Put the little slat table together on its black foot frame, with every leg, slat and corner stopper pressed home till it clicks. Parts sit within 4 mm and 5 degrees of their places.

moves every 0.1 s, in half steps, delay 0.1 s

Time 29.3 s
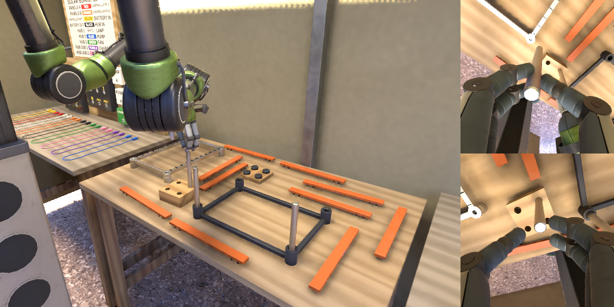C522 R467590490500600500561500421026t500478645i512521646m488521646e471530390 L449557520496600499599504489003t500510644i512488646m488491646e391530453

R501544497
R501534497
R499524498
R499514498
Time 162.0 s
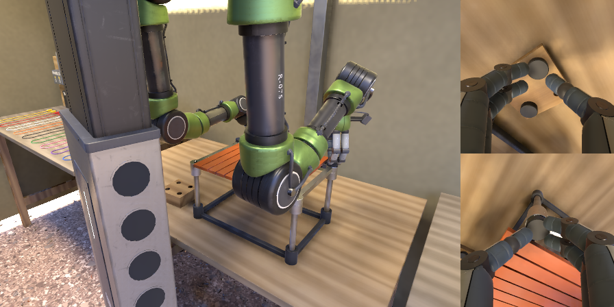C522 R576584451500600500504500400012t500486643i512515646m488515646e522564380 L527624538500600500598500521018t500518646i512483646m488482646e456564469

L501518502
R501514502 L502522503
R500504500 L502528503
L502528503
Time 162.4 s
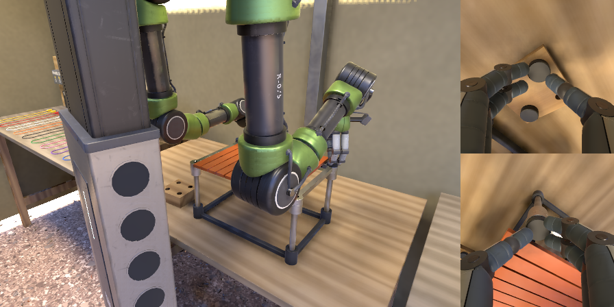C522 R576584451500600500504500400012t500486643i512516646m488515646e522564380 L527626538500600500598500521018t500518646i512483646m488482646e456564469

L502524503
R499504503 L499516503
hold
R499504503
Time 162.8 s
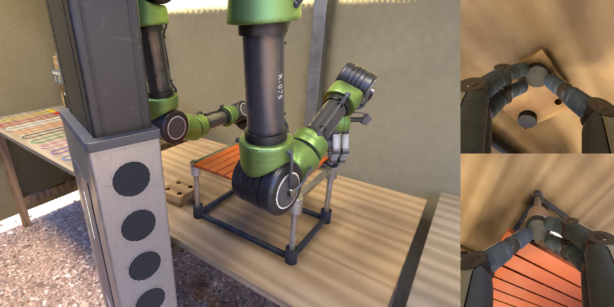C522 R576584451500600500504500400012t500486643i512516646m488515646e522564380 L527628538500600501598500522017t500517645i512483646m488482646e456564469

Lt500502500
Lt500503501
hold
L498510501m500504500
L498506501498500501500t500502501i500499500
L498504501m500504500
L498502501t500496499i500503499m500503499
L499502503498500501500i500504499
L499502503i500504499m500503499
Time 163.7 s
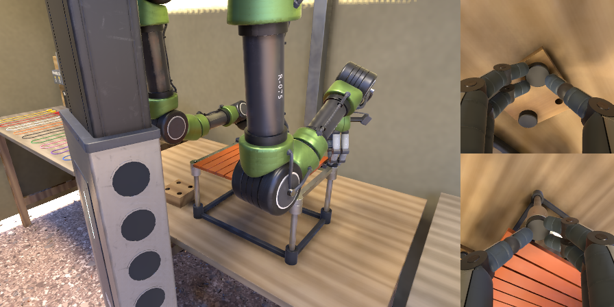C522 R576584451500600500504500400012t500486643i512516646m488515646e522564380 L527628538500600500598500522015t500517645i512483646m488486646e456564469

L499502503t500496499i500503500m500503499
Lt500496499i500504500m500504499
Lt500496499i500504499
Lt500495498m500504498
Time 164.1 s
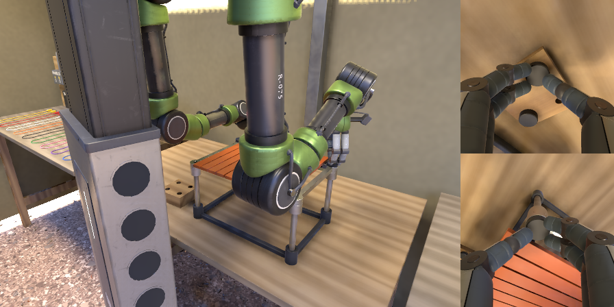C522 R576584451500600500504500400012t500486643i512516646m488515646e522564380 L527628538500600500598500522012t500515644i512485646m488486646e456564469

Lt500494498i500505498m500505498
Lt500493498m500506498
Lt500492497i500506498
Rm500490496 Lt500491496i500507497m500507497
Rt500506498i500494498m500493498 L499502503i500508497m500508497
Rt500500501i500498499m500498499 L501498502t500490496
R501496502t500496502i500501500m500502500 L501488502t500489495i500509496m500509496
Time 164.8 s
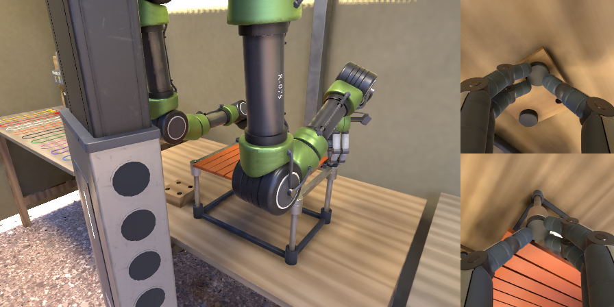C522 R576584451500600500504500400012t500486643i512515646m488515646e522564380 L527627538500600500598500522012t500515644i512485646m488486646e456564469

R501486502t500495502i500502500 L501476502t500488495i500510496m500510496
R500472507t500495502i500502501m500503501 L499460503
R496462521500496500500 L498448504498502501500t500487495
R488464555500488500500t500499500 L490440506498506501500t500488495
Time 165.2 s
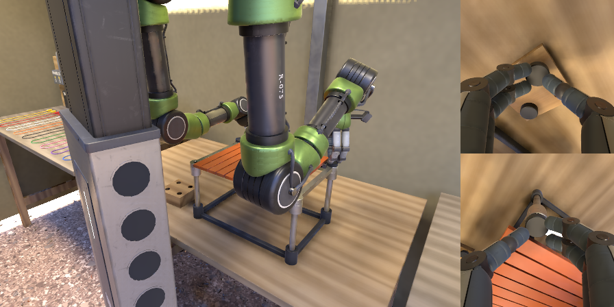C522 R576580452500600500504500400019t500481646i512517647m488517646e523564381 L527622538500600500598500521011t500514644i512485646m488486646e456564469

R479476595500480500500 L479436507498510501500
R466494633498472501500 L469438511500514500500
R454510653498466501500 L463442512500518500500
R441532658498462501500 L459446512500520500500
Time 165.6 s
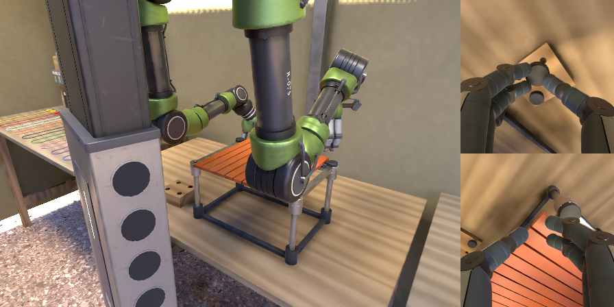C522 R572578468500600499517499401019t500481645i512517647m488517647e530562392 L523612539500600500599500515011t500514644i512485646m488486646e455564469

R428552652501460502500 L456450512500520500500
R417574640503462501500 L456452512500520500500
R409590626503462501500 L458456511498520501500
R404602613503464501500 L460456511498520501500
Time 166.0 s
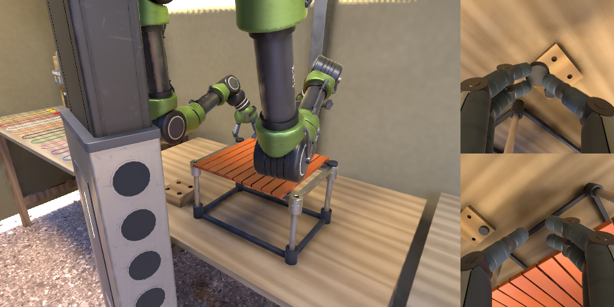C522 R560587491500600498537499407019t500481645i512517647m488517647e531560403 L516603540500600500600500504011t500514644i512485646m488486646e455564469

R400610603503464501500 L461458513498520501500
R399614597503464501500 L461460513501520502500
R399616593503466501500 L460460511501520502500
R402612586503468501500 L462462510500518500500
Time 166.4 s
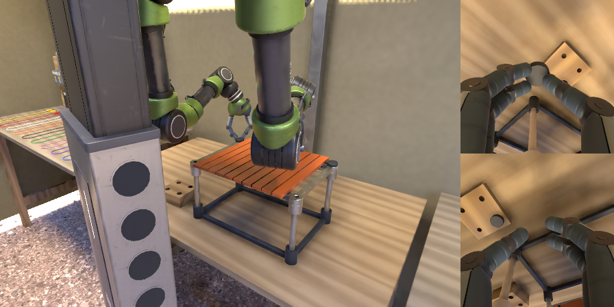C522 R544604506500600498554499416019t500481645i512517647m488517647e529557412 L510596542500600501600500493011t500514644i512485646m488486646e455564470

R410604577503470501500 L467466510498516501500
R427586562503476501500 L474474510498512501500
R446566547503482501500 L482482508498510501500
R467542531 L489490504
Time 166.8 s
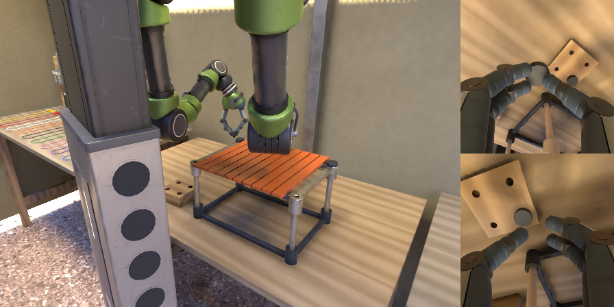C522 R532617517500600499566499425019t500481645i512517647m488517647e527553421 L505591543500600500599500486011t500514644i512485646m488486646e456564472

R484524516 L495496503
hold
hold
hold
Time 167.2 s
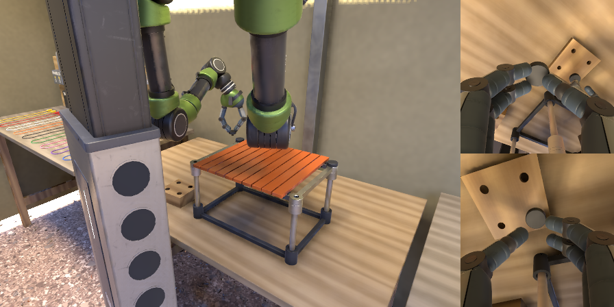C522 R530620518500600500567500426019t500481645i512517647m488517647e527552423 L505590543500600500599500484011t500514644i512485646m488486646e456564473

R500524504
R501542506
R500552504
R500546504
R501536502
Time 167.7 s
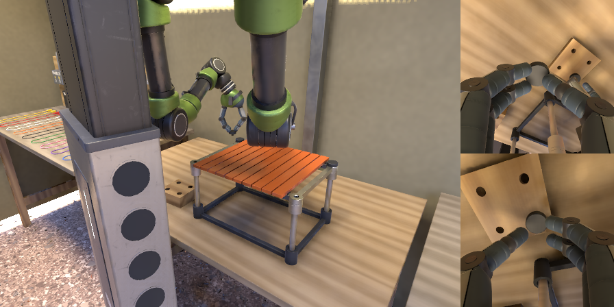C522 R530625519500600500567500426019t500481645i512517647m488517647e527551425 L505590543500600500599500484011t500514644i512485646m488486646e456564473

R500526504
R499518503
hold
Rt500500501
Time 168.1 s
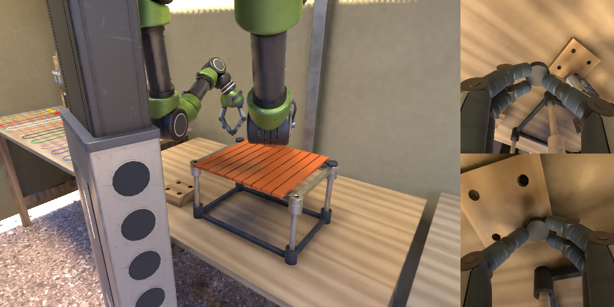C522 R530628519500600500567500426019t500482645i512517647m488518647e527550426 L505590543500600500599500484011t500514644i512485646m488486646e456564473

Rm500499500
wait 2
R503508501t500504499i500496499m500496499
R503504501497498499500t500506498i500495498m500495498
Rt500505498
R501502502i500496499m500496499
R501502502499500498500
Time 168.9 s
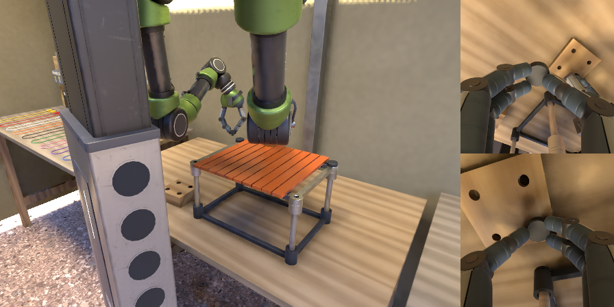C522 R530628519500600500568500427016t500483645i512516646m488516646e527550426 L505590543500600500599500484011t500514644i512485646m488486646e456564473

hold
hold
hold
Rt500503499i500497499m500497499
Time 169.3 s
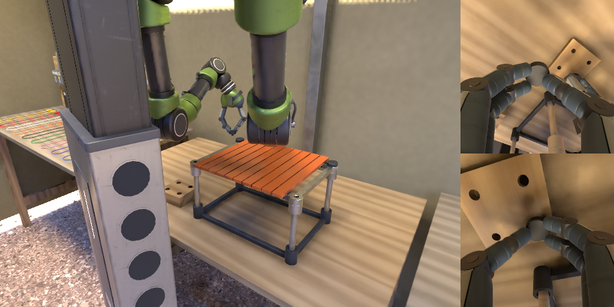C522 R530628519501600500568499426012t500486644i512515646m488515646e527550426 L505590543500600500599500484011t500514644i512485646m488486646e456564473

Rt500504499i500496499
Rm500496499
Rt500505498i500495498m500495498
Rt500506498i500494498
R501502502t500507498m500494498
R499500503t500508497i500493497m500493497 L500502500
R499488503i500492497 L506492487500502500500
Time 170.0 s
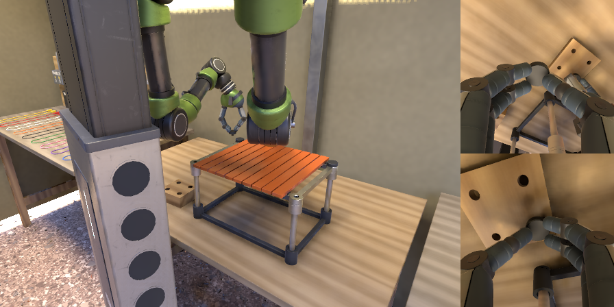C522 R530628519501600500568499426012t500486644i512515646m488515646e527550425 L505590543500600500599500484011t500514644i512485646m488486646e456564473

R500474504t500509496m500492497 L513480470500506500500
R506452499500502500500t500510496i500491497m500491497 L523466448500510500500
R519434489500506500500t500511495i500490496 L529460430500512500500
R549418465500514500500t500512495m500490496 L535456420499512498500
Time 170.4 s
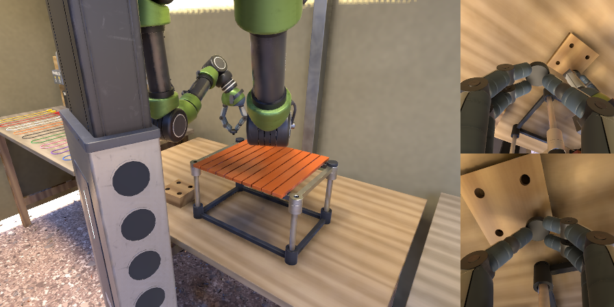C522 R530623519501600500568499426012t500486644i512515646m488515646e527552423 L507587538500600500598500481011t500514644i512485646m488486646e455564470

R577410442499524503500 L539460415499512498500
R600406422498530501500 L543464418499512498500
R612404410498536501500t500511495 L544468420500512500500
R617406403497538499500 L545474421498510501500
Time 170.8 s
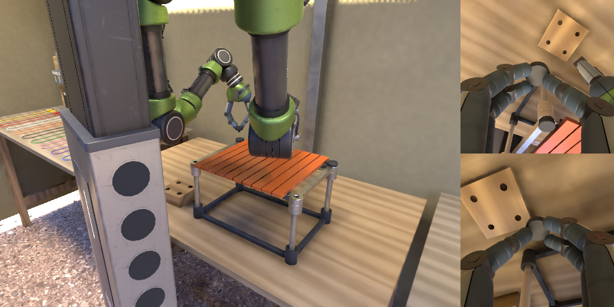C522 R541608510500600500558500419012t500486644i512515646m488515646e529557412 L513580524500600501597500475011t500514644i512485646m488486646e453564466

R620408399497540499500 L544478424498510501500
R619412395497540499500 L544480424497510499500
R619414390497540499500 L542482425499510498500
R618420384497540499500 L542484425499510498500
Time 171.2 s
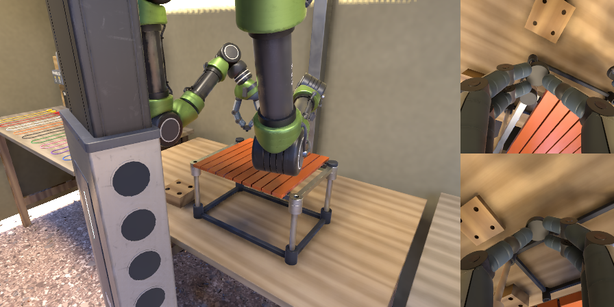C522 R560594494500600500540500408012t500486644i512515646m488515646e532560402 L520576512500600501595501469011t500514644i512485646m488486646e452564464

R614428377497542499500 L541486423500510500500
R609438368497544499500 L543488422498512501500
R604448360497544499500 L543490422498512501500
R598458354497544499500 L543492422497510499500
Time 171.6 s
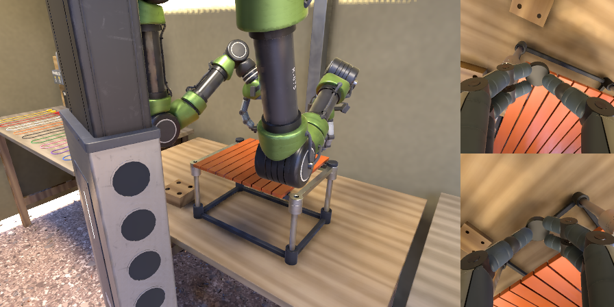C522 R577582474500600500518500402012t500486644i512515646m488515646e533562394 L526573499499600501593501464011t500514644i512485646m488486646e451564464

R592466348499544498500 L542494421499510498500
R588474343500544500500 L540494422499510498500
R584480341500544500500 L540494422499510498500
R580486346498542501500 L539494427499510498500
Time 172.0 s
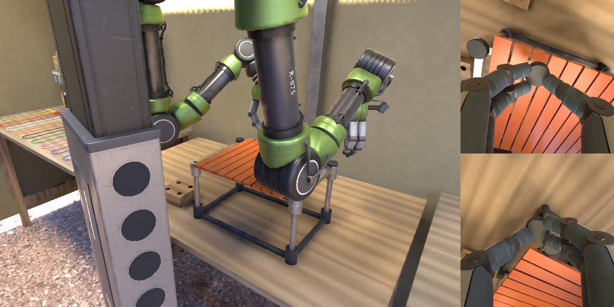C522 R592576450500600501494501400012t500486644i512515646m488515646e532563386 L533572487500600501591501459011t500514644i512485646m488486646e452564465

R574490356497540499500 L536494431497510499500
R561492382497532499500 L531496445498508501500
R546496411497524499500 L524496458
R527498447497514499500 L514500476500504500500
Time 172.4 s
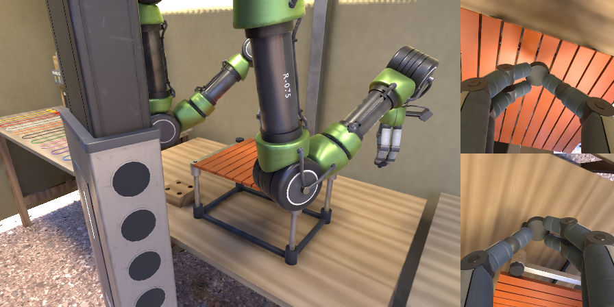C522 R603574428500600501474501403012t500486644i512515646m488515646e531563382 L538571476500600501589501454011t500514644i512485646m488486646e455564466

hold
hold
hold
hold
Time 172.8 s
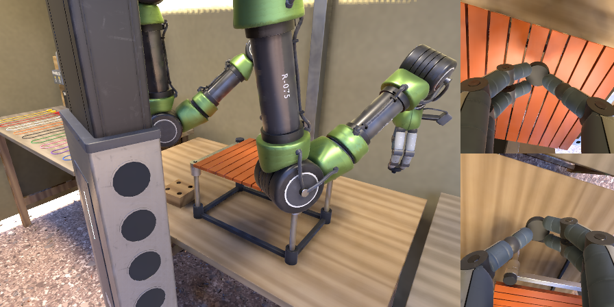C522 R605574423500600500470500405012t500486644i512515646m488515646e531563382 L539570473500600501588501453011t500514644i512485646m488486646e455564466

hold
B494503500
B483507500
B470512500
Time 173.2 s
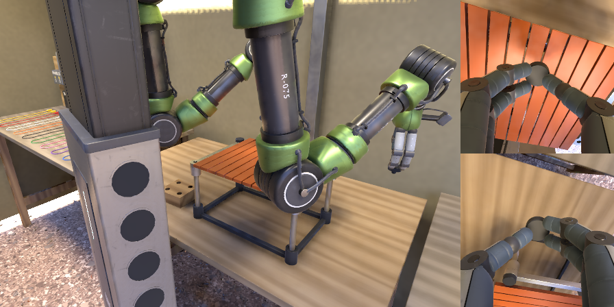C522 R604574422499600500470500405012t500486644i512515646m488515646e528563381 L538571473499600501588501453011t500514644i512485646m488486646e452564466

B458516502
R491496508 B445516509
B434517512
B435522501
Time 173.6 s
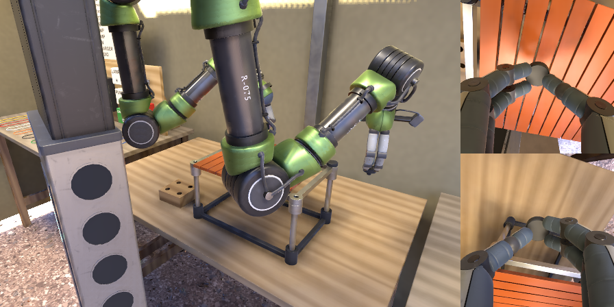C522 R582574420500600499471499404012t500486644i512515646m488515646e508563376 L516571470500600500589500454011t500514644i512485646m488486646e431564460

B438528497
B442529497
B446528498
B453525499
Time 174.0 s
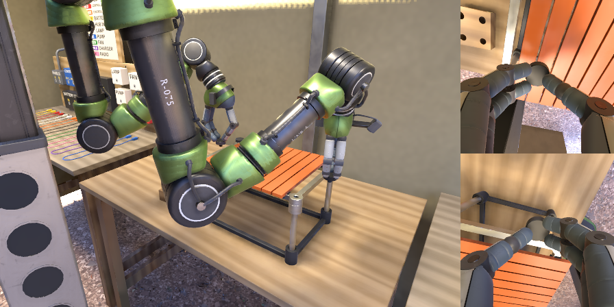C522 R556574410500600500470500405012t500486644i512515646m488515646e482563369 L490571460500600501588501453011t500514644i512485646m488486646e406564454

B461520500
B471515500
B482508500
hold
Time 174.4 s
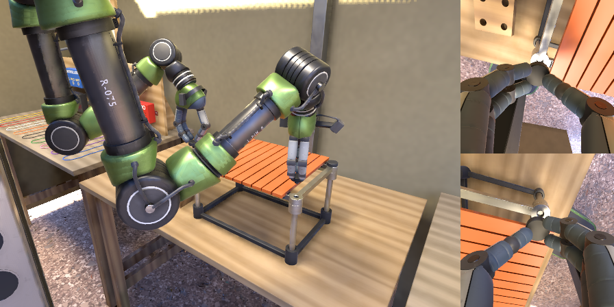C522 R541573409500600500470500405012t500486644i512515646m488515646e468563367 L475571459500600501588500453011t500514644i512485646m488486646e392564451

hold
hold
hold
hold
